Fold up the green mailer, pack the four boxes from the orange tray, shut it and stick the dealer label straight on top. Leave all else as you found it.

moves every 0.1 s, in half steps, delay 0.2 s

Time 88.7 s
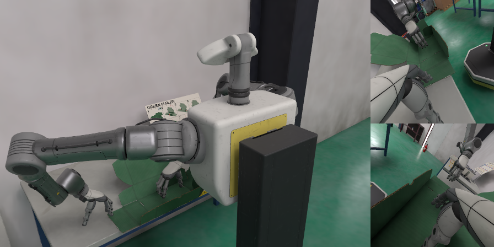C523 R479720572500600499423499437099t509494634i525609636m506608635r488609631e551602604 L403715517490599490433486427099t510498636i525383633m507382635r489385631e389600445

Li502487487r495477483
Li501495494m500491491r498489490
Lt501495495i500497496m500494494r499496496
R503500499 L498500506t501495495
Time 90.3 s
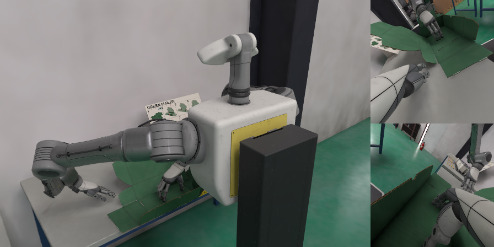C523 R480725572498600500420498440099t509493634i525609636m507608634r488609631e558612605 L390722545493599493429490430039t531395601i529345605m505334610r481344605e393617468

L502498501
hold
L502498501
Rt500502501m499502502
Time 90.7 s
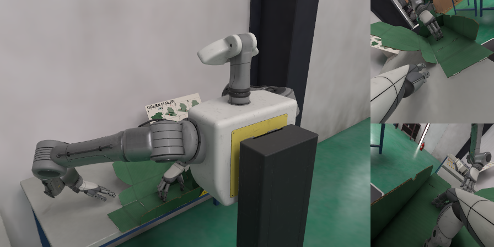C523 R480725572498600499420498440100t509493633i525609636m507608635r488609631e558612605 L390722545493599493429490430039t531395601i529345605m505334610r481344605e393617469

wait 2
Rt500503501 L525516528
L545534552
L546532551
Rm499503501 L527514524
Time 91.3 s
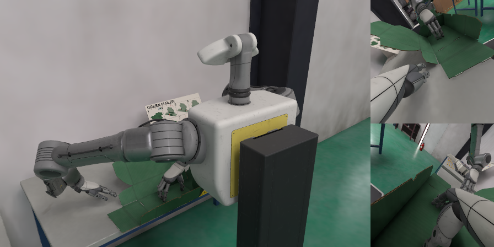C523 R480725572497600499420497440099t509493633i525609636m506608635r488609631e558612605 L393724548493600493429490430039t531395601i529345605m505334610r481344605e394618470

L515492481
L517480447
L528476437505498496500
L543482447507496493500
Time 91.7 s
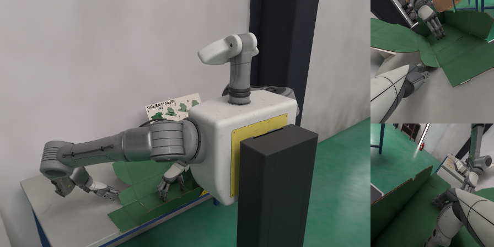C523 R480725572498600499420497440099t509494634i525609636m507609635r488609631e558612605 L398726550492599493430489430039t531395601i529345605m505334610r481344605e396621475

L553488461509492489500
L560492469509492489500
L565496480511492490500
L571498486511494490500i501499499
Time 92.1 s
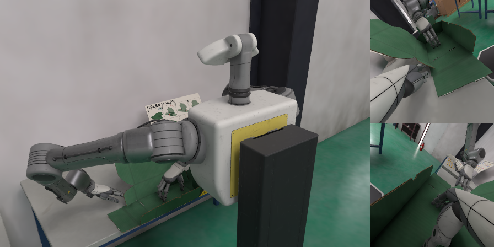C523 R480725572497600499420497440099t509493634i525609636m507608635r488609631e558612605 L407723540497600498432496427039t531395601i528345605m505334610r481344605e392616462

L576500484511496490500i502499498
Rm499503501 L575502479510496492500
L565506491507498493500m501500500
Rt500503501 L554508513506498494500
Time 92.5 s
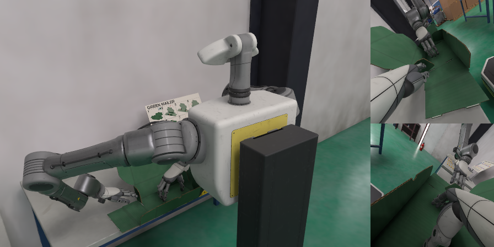C523 R480725572497600499420497440099t509493634i525609636m507608635r488609631e558612605 L421723537503600505436506424039t531395601i529345605m504335612r481344605e392619453

L547512534i499500501m501500499
L544516542
L549516536500502500500m500498497
Rm499504500 L547514523m500499498
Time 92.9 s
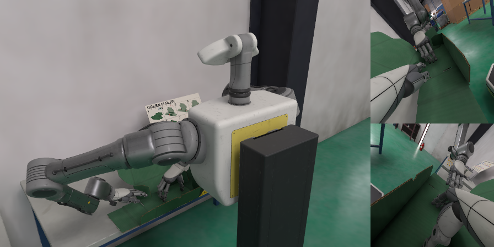C523 R480725572497600499420497440099t509494634i525609636m506608635r488609631e558612605 L432725540507599508437511423039t531395601i529345604m505336612r481344606e393624452

L532508509m500499499
L513504501
hold
Rt500502500 Lm500500501
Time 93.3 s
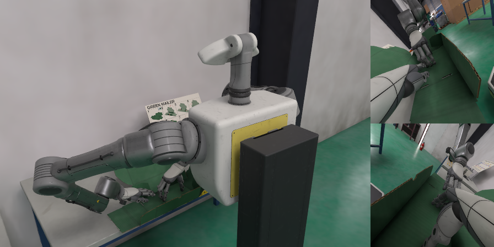C523 R480725572498600499420498440099t509494634i525609636m506609635r488609631e558612605 L439728544507599508437510423039t531395601i529345605m505334609r481344605e395627460

hold
hold
Rt500502500m499503501
L494498498r499500499
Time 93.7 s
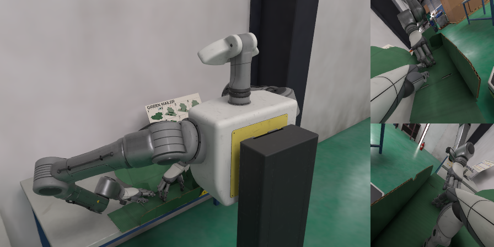C523 R480725572498600499420498440099t509494634i525609636m506609635r488609631e558612605 L439728544507599508437511423039t531395601i529345605m505334610r481344605e395628460

L460488481m500500499
L421482460
Rm499503502 L408486432500496500500m500500499r499501501
L418496413500494500500r500500501
Rt500502501 L435506393501490498500m500500501
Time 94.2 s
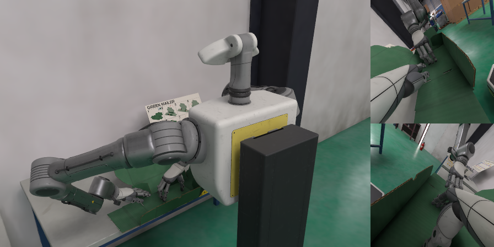C523 R480725572498600499420498440099t509494633i525609636m506609635r488609631e558612605 L432726541506599508437510423039t531395601i529345605m505334610r481344605e394625454

L452510382502488497500
Rm499503501 L474510384504486498500
L497508396504484498500
L525506409501478498500m500500499
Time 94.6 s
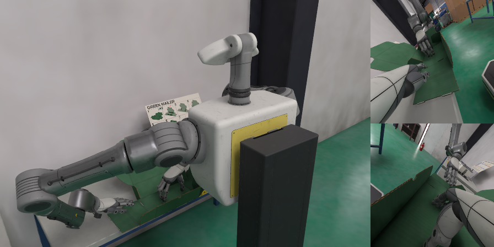C523 R480725572497600499420497440099t509494634i525609636m506608636r488609631e558612605 L417726521507599510442512420039t531395601i529345605m505334610r480344605e395624432

L546502413500472500500
L564500410500470500500m500500499
Rm499504500 L579502406500470500500
L595502402500470500500
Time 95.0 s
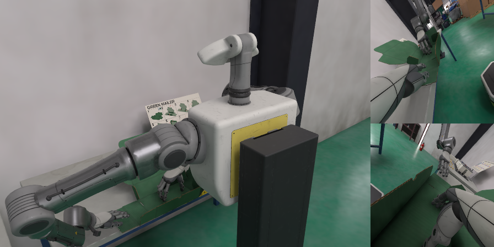C523 R480725572497600499420497440099t509494634i525609636m506608636r488609631e558612605 L420727501507599512455514412039t531395601i529345605m505334610r481344605e401624411

L601500405502472501500
L568498437501480503500
L528500475
Rt500501500
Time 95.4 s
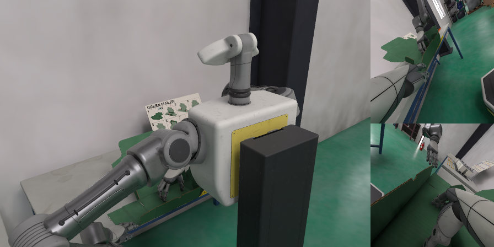C523 R480725572498600499420498440099t509494634i525609636m506609635r488609631e558612605 L437727482505599514474514405039t531395601i529345605m505334610r481344605e419628385

hold
Rm500503501
hold
L504498498
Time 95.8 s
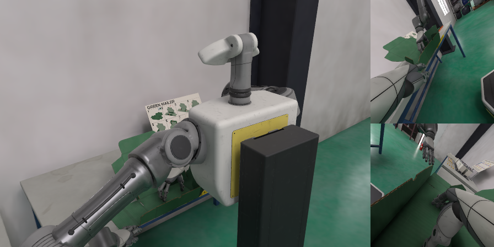C523 R480725572498600499420498441099t509493634i525609636m506609635r488609631e557612605 L441728479503599514477514404039t531395601i529345605m505334610r481344605e424629380

hold
hold
hold
L566512527500494500500
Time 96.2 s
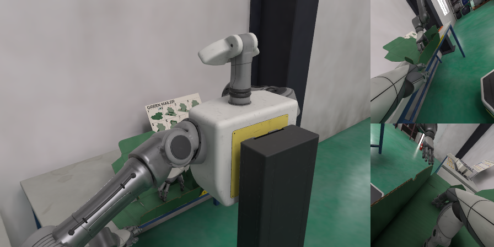C523 R480725572498600499420498441099t509493634i525609636m506609635r488609631e558612605 L441727478503599514477514404039t531395601i529345605m505334610r481344605e424629380

L626524556500488500500e538598519
Rm500504502 L632520565500484500500e548612526
L589510557500484500500e542586524
Rt500502501 L535502541501488498500e519550522
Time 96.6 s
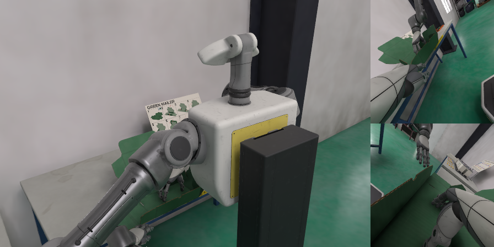C523 R480725572498600499420498441099t509493634i525609636m506609635r488609631e558612605 L456731485502599514483514402039t531395601i528345605m505334610r481344606e428638382

L492494531501494498500
L455488526501502498500
Rm500503500 L438484527500512500500
Rt500505501i500497501m500501500 L429486526500520500500
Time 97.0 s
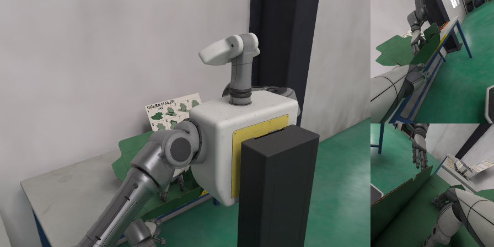C523 R480725572497600499420497441098t509494634i525609636m507609636r488609631e558612605 L462731493502599514490514401039t531395601i529345605m505334610r481344606e432650386

Rt500511502i500494501m500498500 L430488524500524500500
Rt500515502i500493501m500497500 L436488530500526500500r499499499
Rt500513502 L445490538500530500500
Rt500511501 L458492554500534500500m499500501r499499499
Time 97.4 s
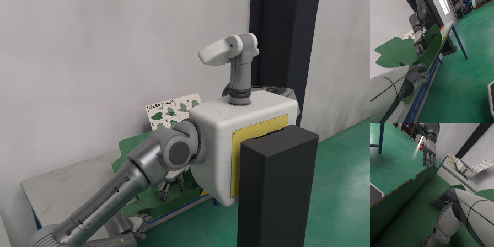C523 R480725572498600499419498441096t509495634i525605637m507609635r488609631e558612605 L448729499503599513476514404039t531395601i529345605m505334610r482344606e417641395

Rt500508501i500499500 L467494567500536500500
Rt500505501i499500500m500498501 L474496574498532499500m498499499
Rt500504501i500501500 L478498576498528499500r501501500
Rt500502500i500502500m500499501 L485502576498526499500
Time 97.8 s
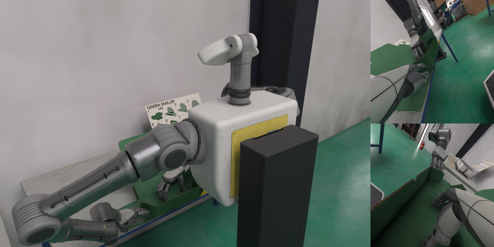C523 R480725572499600500419499441095t510496634i525604636m507609634r488609631e557612605 L439728510506599513453514413039t531395601i529345605m505335612r480343605e402631414

Rt500501500 L494504572500528500500
Ri500502499 L516504567500536500500m500499498
L535504557500540500500i501499499
Rt500501500i500503499m500500501 L547506537498532499500m501500500
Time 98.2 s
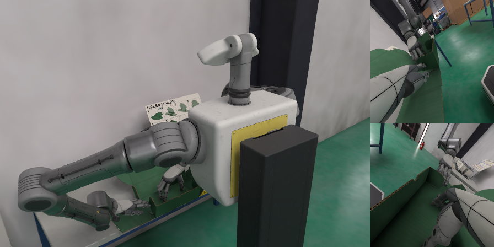C523 R480725572499600500419499441096t509495634i525605637m507609634r488609631e557612605 L437728525509599512437514424039t531395601i528345605m504335610r481344605e394625438

Rt500501500 L551508513497520501500i501499498
Rt499500500 L536506499497510501500i501499498
L515502498500504500500
Li501500500
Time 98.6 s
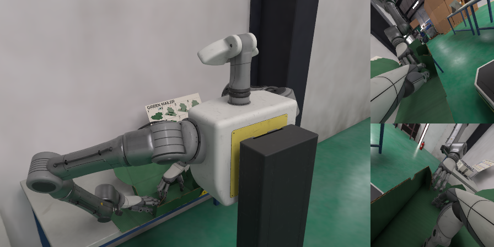C523 R480725572499600500419499441097t509495634i525608635m507608634r488609631e558612605 L446730531511599509423514438039t531395601i529345604m505334610r481344605e393623457

Li500501501
hold
Li500502502
hold
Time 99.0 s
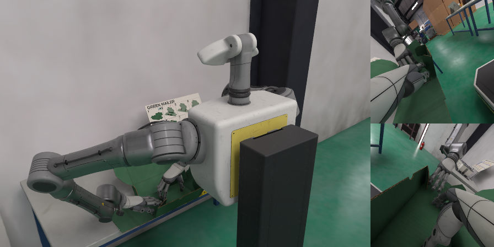C523 R480725572498600500419498441098t509494634i525608635m507608634r488609631e558612605 L446730531511599509423514438039t531395601i529345604m505334610r481344605e393623458

L498498499
L479494484499490502500i501501502
L462490466499480502500
L472490435500472500500i501501501
L492492412501470498500i501500500
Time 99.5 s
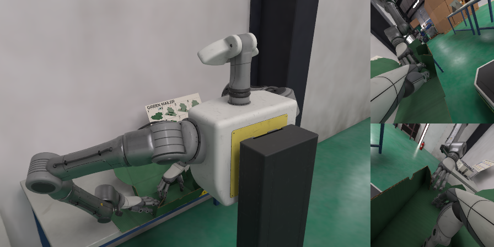C523 R480725572498600500420498441098t509494634i525608635m507608634r488609631e558612605 L443729529510599509426514434039t531395601i529346605m505334610r481344605e393623456

L486492406504474498500
L466490415507480497500i500499499
L451488421508484495500i499499499
L447488426508488495500
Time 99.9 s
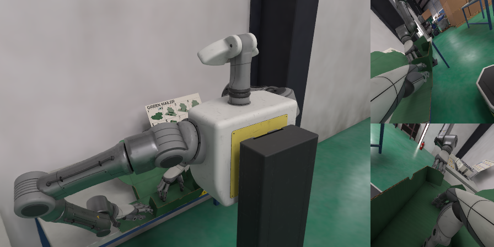C523 R480725572498600500420498441098t509494634i525608635m507608634r488609631e558612605 L439727513510599512440516422039t531395601i530346605m505334610r481344605e395624431

L464492451507492497500
hold
L500500500
hold
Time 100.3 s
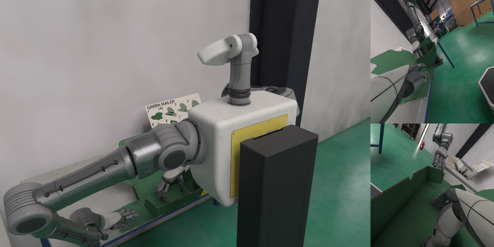C523 R480725572498600500420498441098t509494634i525608635m507608634r488609631e558612605 L430725500512598518446521418039t531395601i529345605m505334610r481344605e400621413

hold
hold
L550500470500492500500
L595502444500484500500
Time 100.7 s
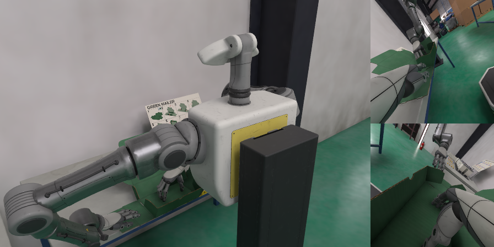C523 R480725572498600500419498441098t509494634i525608635m507608634r488609631e558612605 L430726501512598518446521418039t531395601i529345605m505334610r481344605e400621412

L614504444500480500500
L605504469502480501500
L610510513500484500500
L618516549499488502500e563610502
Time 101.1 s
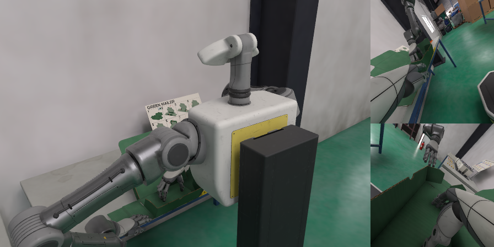C523 R480725572498600500419498441098t509494634i525608635m506608634r488609631e558612605 L447726492510598519455521413039t531395601i529345605m505334610r481344605e410628398

L607514563500490500500e552606526
L581508556502492501500
L542500538
L508492529
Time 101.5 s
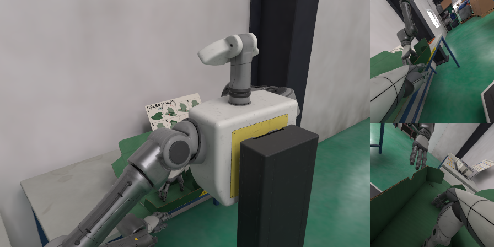C523 R480725572498600500419498441098t509494634i525608635m507608634r488609631e557612605 L468729501508598519463521409039t531395601i529345605m505334610r481344605e423649395

L481484530
L471478531
L478482524
Lr497499499
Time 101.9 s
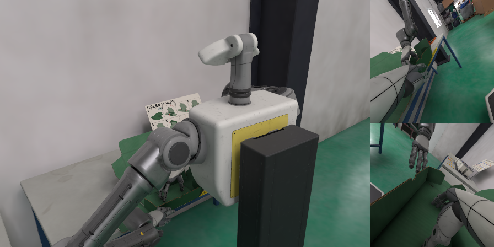C523 R480725572498600500419498441098t509494634i525608635m507608634r488609631e557612605 L469727507507598520464521409039t531395601i529345605m505334610r483345606e424655400

hold
L504500498r496498499
L514506485r496498498
L522512469
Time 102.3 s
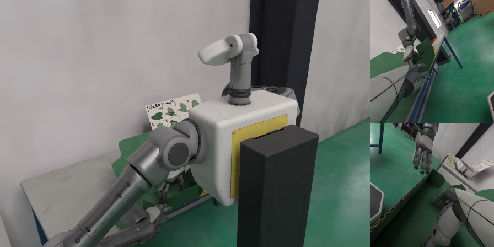C523 R480725572498600500419498441098t509494634i525608635m507608634r488609631e557612605 L467726509507598519464521409039t531395601i529345605m505334610r483345607e421653402

L505518456504502498500
L477526447507504497500r501500500
L443532433509506496500
L423538423510508495500
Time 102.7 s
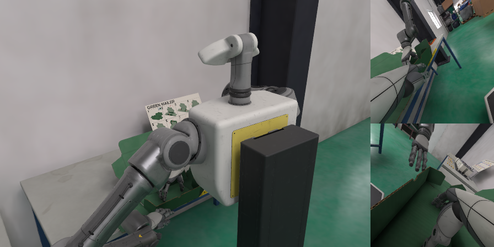C523 R480725572498600500419498441098t509494634i525608635m507609634r488609631e557612605 L468729503509597521463523410039t531395601i529345605m505334610r479343605e425653397

L424542430515508498500r501500500
L433548448520508506500
L443556471529508514500
L443562490535508522500
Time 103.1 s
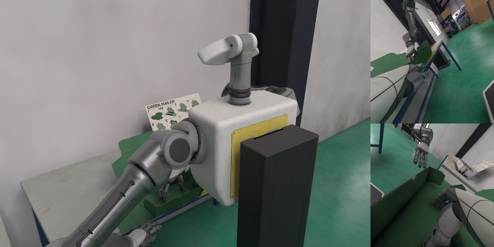C523 R480725572498600500419498441098t509494634i525608635m507608634r488609631e557612605 L454736489512595530459532415039t531395601i529345605m505334610r481344605e426644387

L441568503539506525500
L438568515537506524500
L434562529529506518500
L433552538516504512500
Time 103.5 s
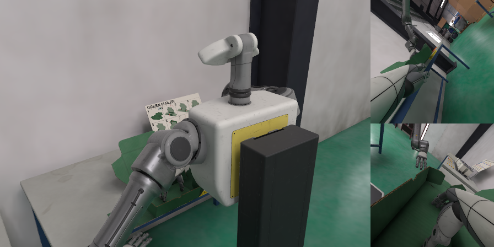C523 R480725572498600500419498441098t509494634i525608635m507608634r488609631e557612605 L441749488502585553449546428039t531395601i529345605m505334610r481344605e437655385

L456530529506500506500
L484510511
hold
L501498498499500502500
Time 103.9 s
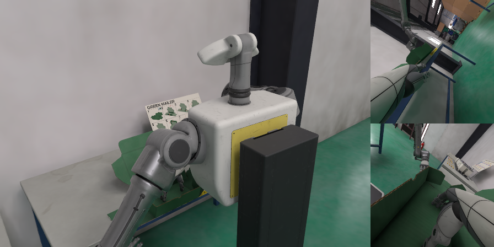C523 R480725572498600499419498441098t509494634i525608635m507608634r488609631e557612605 L430758494498578562444551435039t531395601i529345605m505334610r481344605e439666397

hold
hold
hold
hold
hold
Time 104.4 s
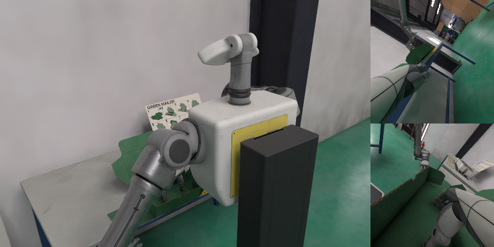C523 R480725572498600500420498441098t509494634i525608635m507608634r488609631e557612605 L430758494497578562443550434039t531395601i529345605m505334610r481344605e439666397

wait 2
L484492521
L470482536
L473464531500502500500
L486450510499504502500
L490440505497508501500
